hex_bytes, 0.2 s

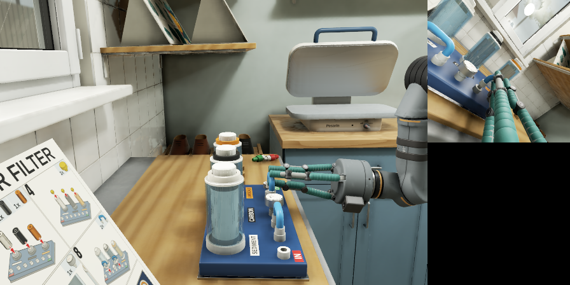R 128 264 742, -99 -10 7, 9 -99 -4, 20. Base. Camera 1207, -1 24 97, 100 3 0

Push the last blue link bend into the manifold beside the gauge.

8007DA7FC8098047FCEAC800800800
